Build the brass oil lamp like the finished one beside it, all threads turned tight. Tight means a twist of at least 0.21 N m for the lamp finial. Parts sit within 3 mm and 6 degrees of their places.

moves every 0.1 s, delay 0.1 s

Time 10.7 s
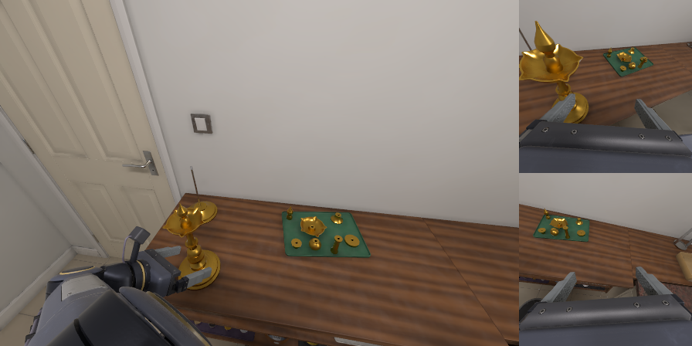C535 R617605275518562576597475498110e545549186 L455621325551559562582489443110e479541254 E524535

hold
L497497495
L494493487
L491488479
L489486475
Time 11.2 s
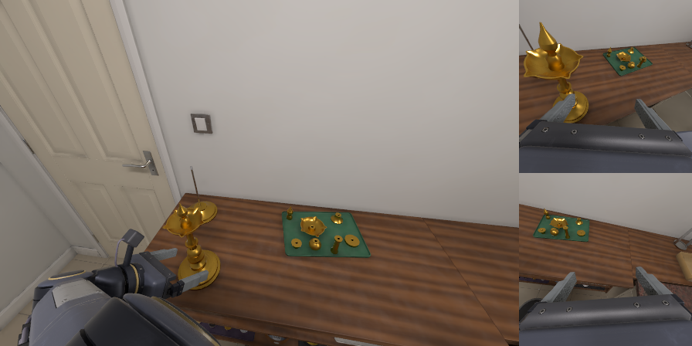C535 R617605275518562576597475498110e545549186 L453618320551559563582489443110e482542252 E524535

L489487476
L490489480
L494494488
hold
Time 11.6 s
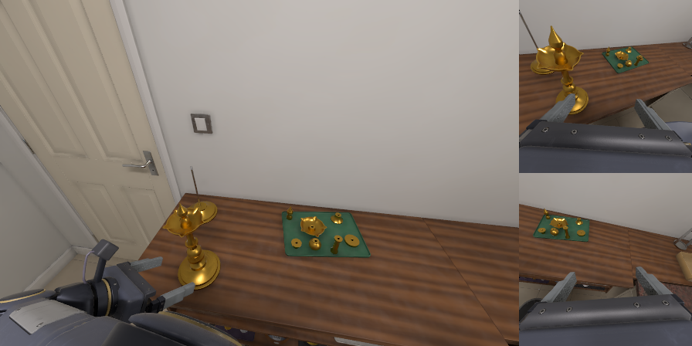C535 R617605275518562576597475498110e545549186 L449614312551559563582490444110e485543252 E524535

hold
hold
hold
R499498500 L500498500
R499493500e500494500 L500493500e501494503
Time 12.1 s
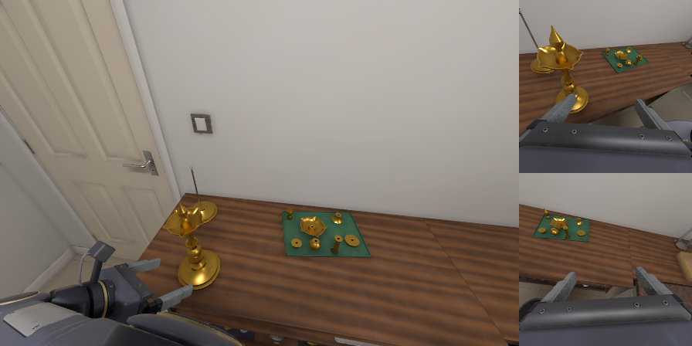C535 R617605275518562576597475498110e544549186 L449613311551559563582489443110e485543252 E524535

R500486500e500485500 L499486500e500485503
R500479501e500479500 L499480501e500479501
R500478500e500479500 L499478500e500479500
R500479500e500479500 L500479500e500479500
